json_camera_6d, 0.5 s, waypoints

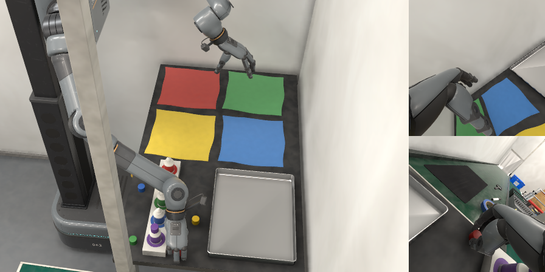R -77 381 1642, -2 68 73, 0 73 -68, 16, tips 17 30 123, 25 62 125, 6 64 124, -13 41 59. L 105 -227 1771, -2 68 74, -100 -8 4, 96, tips 17 13 122, 29 -106 123, 6 -107 125, -18 -107 121. Base. Camera 1492, 2 -68 -74
{"right": {"position": [-0.077, 0.381, 1.642], "rotation": [1.000, 0.014, 0.009, -0.005, 0.734, -0.679], "gripper": 0.016, "thumb": [0.017, 0.030, 0.123], "index": [0.025, 0.062, 0.125], "middle": [0.006, 0.064, 0.124], "ring": [-0.013, 0.041, 0.059]}, "left": {"position": [0.105, -0.227, 1.771], "rotation": [-0.085, 0.733, -0.675, -0.996, -0.079, 0.040], "gripper": 0.096, "thumb": [0.017, 0.013, 0.122], "index": [0.029, -0.106, 0.123], "middle": [0.006, -0.107, 0.125], "ring": [-0.018, -0.107, 0.121]}, "base": [0.000, 0.000, 0.000]}

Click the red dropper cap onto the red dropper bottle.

{"right": {"position": [-0.076, 0.342, 1.598], "rotation": [1.000, 0.015, 0.009, -0.005, 0.734, -0.680], "gripper": 0.001, "thumb": [0.019, 0.048, 0.118], "index": [0.024, 0.051, 0.122], "middle": [0.006, 0.055, 0.121], "ring": [-0.013, 0.043, 0.056]}, "left": {"position": [0.105, -0.227, 1.770], "rotation": [-0.085, 0.733, -0.675, -0.996, -0.078, 0.040], "gripper": 0.096, "thumb": [0.017, 0.013, 0.122], "index": [0.029, -0.106, 0.123], "middle": [0.006, -0.107, 0.125], "ring": [-0.018, -0.107, 0.121]}, "base": [0.000, 0.000, 0.000]}
